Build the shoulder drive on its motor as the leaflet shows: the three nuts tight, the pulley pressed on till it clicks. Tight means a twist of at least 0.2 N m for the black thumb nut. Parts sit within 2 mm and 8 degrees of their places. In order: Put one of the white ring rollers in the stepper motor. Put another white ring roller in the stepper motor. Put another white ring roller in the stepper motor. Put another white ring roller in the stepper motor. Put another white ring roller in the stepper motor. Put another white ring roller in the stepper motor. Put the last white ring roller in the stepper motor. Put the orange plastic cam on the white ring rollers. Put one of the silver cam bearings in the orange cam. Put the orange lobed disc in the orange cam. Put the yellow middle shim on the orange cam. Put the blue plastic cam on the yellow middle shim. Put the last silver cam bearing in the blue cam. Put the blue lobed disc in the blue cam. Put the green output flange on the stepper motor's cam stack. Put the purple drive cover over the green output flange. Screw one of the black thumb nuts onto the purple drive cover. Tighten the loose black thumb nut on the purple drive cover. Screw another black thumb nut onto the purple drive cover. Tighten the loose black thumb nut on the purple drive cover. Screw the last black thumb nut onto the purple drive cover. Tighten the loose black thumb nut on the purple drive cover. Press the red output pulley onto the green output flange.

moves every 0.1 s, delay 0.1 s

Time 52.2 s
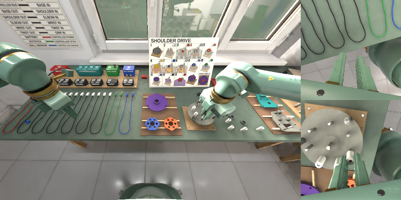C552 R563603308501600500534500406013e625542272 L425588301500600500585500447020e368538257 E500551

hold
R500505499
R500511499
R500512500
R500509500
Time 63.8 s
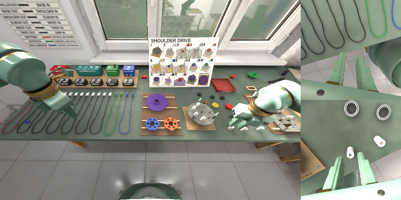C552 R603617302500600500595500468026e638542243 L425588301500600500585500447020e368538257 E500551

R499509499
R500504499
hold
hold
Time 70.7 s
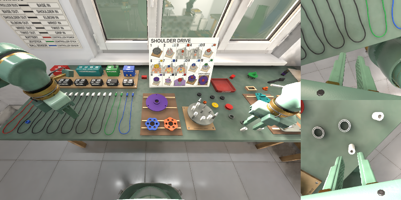C552 R618612300500600500578500437026e639540233 L425588301500600500585500447020e368538257 E500551

hold
hold
hold
R499505499
R499512499
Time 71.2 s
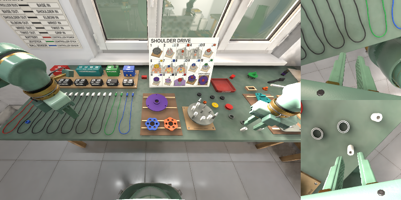C552 R618612300500600500578500437026e639540233 L425588301500600500585500447020e368538257 E500551

R500517499
R500519499
R500515499
R500509499
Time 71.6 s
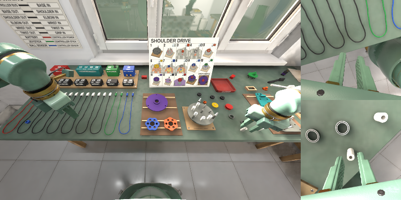C552 R618619299500600499578499437026e639541235 L425588301500600500585500447020e368538257 E500551

hold
hold
hold
R500500500500500500485
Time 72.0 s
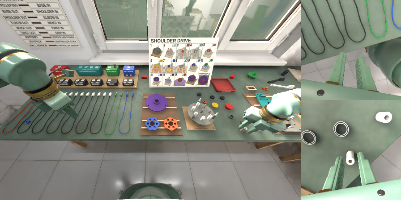C552 R618621299500600500578500437026e639541235 L425588301500600500585500447020e368538257 E500551

hold
hold
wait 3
R499491500
R497482501
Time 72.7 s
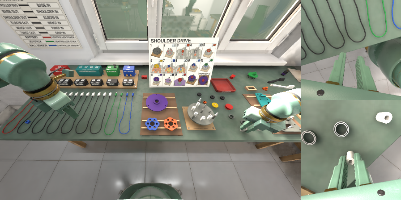C552 R618621299500600499578499437014e639541235 L425588301500600500585500447020e368538257 E500551

R487473507
R475468515
R463474521500500500500
R457483525e491494541
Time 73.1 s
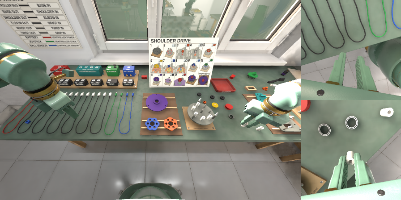C552 R610609304500600500578500437014e638540241 L425588301500600500585500447020e368538257 E500551

R454487527
R454486527
R455488525
R456488525
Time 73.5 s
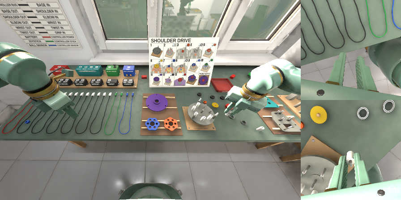C552 R589603316500600500578500437014e631537261 L425588301500600500585500447020e368538257 E500551

R462489522
R469492517
R480498511
R490504505
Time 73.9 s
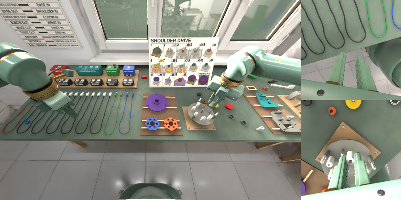C552 R574599325500600500578500437014e623536274 L425588301500600500585500447020e368537257 E500551

R497504502
hold
hold
hold
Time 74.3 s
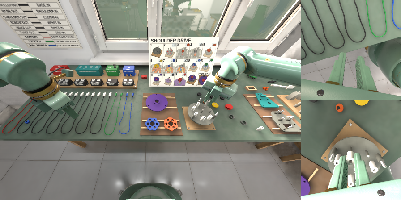C552 R572600326500600500578500437014e623537275 L425588301500600500585500447020e368538257 E500551

hold
R501501499
R501502499
R500504499
R500504499
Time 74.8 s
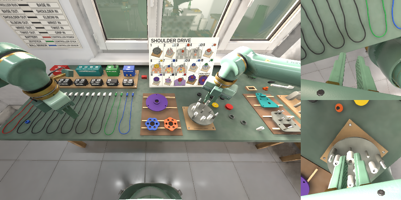C552 R573601326500600500578500437014e623537274 L425588301500600500585500447020e368538257 E500551

R500504500
hold
hold
hold
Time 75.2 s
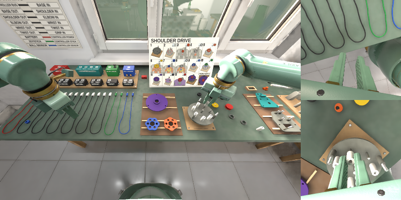C552 R573602326500600500578500437014e623538275 L425588301500600500585500447020e368538257 E500551

R500505499
R500511499
R500511499
R500509499
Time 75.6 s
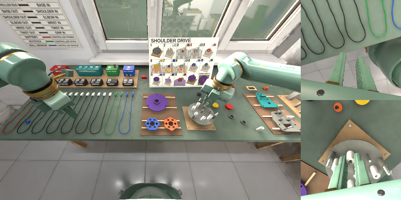C552 R573606326500600500578500437014e622540275 L425588301500600500585500447020e368538257 E500551

R500505499
R500502499500500500514
R500501499500500500506
hold
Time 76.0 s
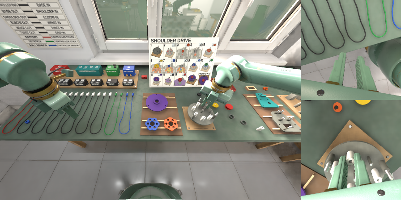C552 R573608326500600500578500437014e622540275 L425588301500600500585500447020e368538257 E500551

hold
hold
hold
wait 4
R500491500
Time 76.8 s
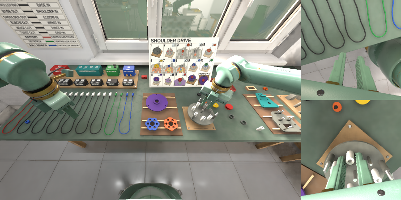C552 R573608326500600500578500437020e622540275 L425588301500600500585500447020e368538257 E500551

R500481500
R500467500
R502458499e501477497
R511462495500499500500e506479490
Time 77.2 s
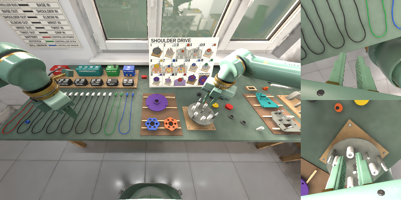C552 R573597326500600501578501437020e623534274 L425588301500600500585500447020e368537257 E500551

R521475491499497500506
R534495486499495500500
R543511484500495500500
R546517482500494500500
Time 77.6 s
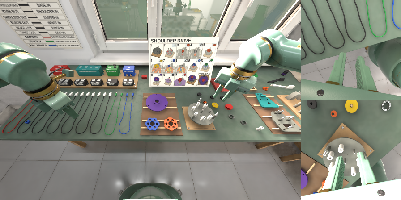C552 R584590322500600500581500441026e630533262 L425588301500600500585500447020e368538257 E500551

R546518481500494500500
R546518482500494499500
R547518482500494499500
R546517482500494500500
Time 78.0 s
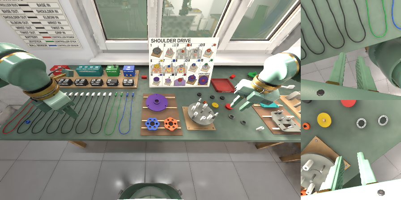C552 R602598314500600500586500448026e636536250 L425588301500600500585500447020e368538257 E500551

R546517482500494500500
R546517482500495500500
R543516483500495500500
R538515485500495499500
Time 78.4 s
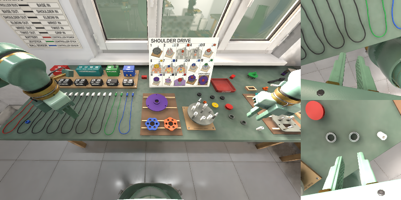C552 R623605307499600500590501456026e639539237 L425588301500600500585500447020e368538257 E500551

R530511488500496499500
R521507492500497500500
R513504495
R506502497
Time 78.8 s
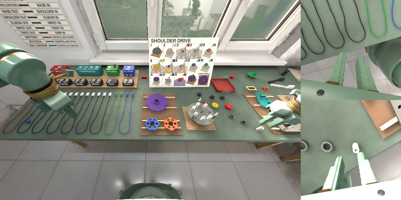C552 R637611301499600500593500462026e639540230 L425588301500600500585500447020e368538257 E500551

hold
hold
hold
hold
R500505500
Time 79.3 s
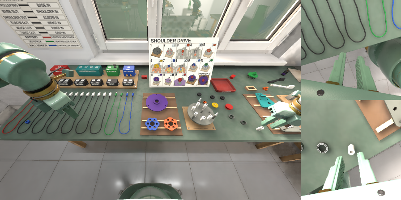C552 R638611300500600500593500462026e639540230 L425588301500600500585500447020e368538257 E500551

R500511499
R500517499
R500519499
R501515499
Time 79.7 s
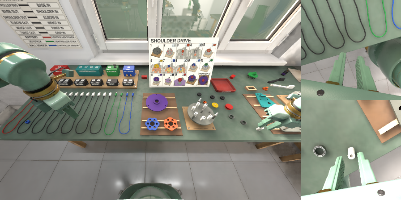C552 R638617300500600500593500462026e639540231 L425588301500600500585500447020e368538257 E500551

R500509499
hold
hold
hold
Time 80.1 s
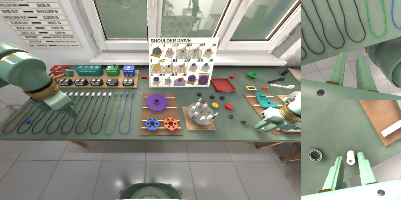C552 R638621300500600500593500462026e639541232 L425588301500600500585500447020e368538257 E500551

R500500500501500499485
hold
R500500500500500500500
hold
hold
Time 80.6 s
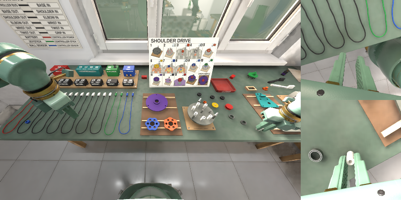C552 R638621300500600500593500462013e639541232 L425588301500600500585500447020e368538257 E500551

hold
R500491499
R497481500
R485473504
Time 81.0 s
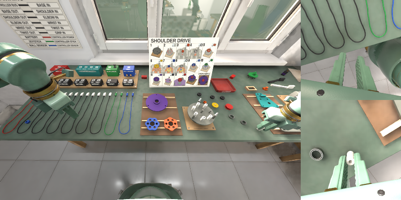C552 R638617300500600501593500462014e639541231 L425588301500600500585500447020e368538257 E500551

R471470508
R459476511
R452485513
R449489514
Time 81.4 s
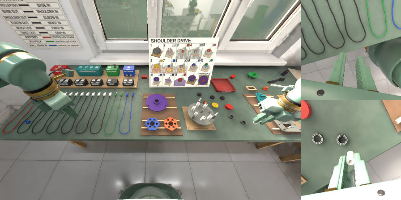C552 R621607305501600501593500462014e639540236 L425588301500600500585500447020e368538257 E500551

R448490514e495495531
R449490514e492490535
R450489514e490492535
R449489513
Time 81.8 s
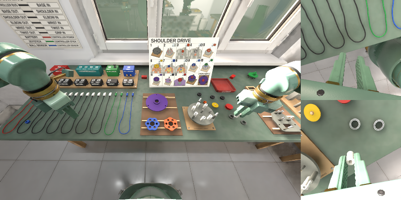C552 R598602312500600501593500462014e636537251 L425588301500600500585500447020e368538257 E500551

R451490513
R457491512
R466494509
R479499505
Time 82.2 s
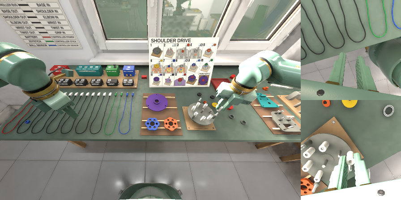C552 R581599317500600500593500462014e631535262 L425588301500600500585500447020e368537257 E500551

R490504502
R496504501500500500500
hold
hold
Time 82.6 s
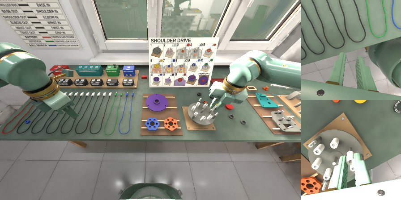C552 R577600318500600500593500462014e628535267 L425588301500600500585500447020e368538257 E500551

hold
R500502499
R500505499
R500506499
R500505499
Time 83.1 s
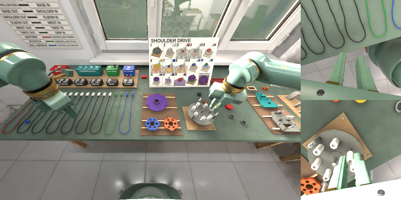C552 R577601318500600500593500462014e628536268 L425588301500600500585500447020e368538257 E500551

hold
hold
hold
R500505499
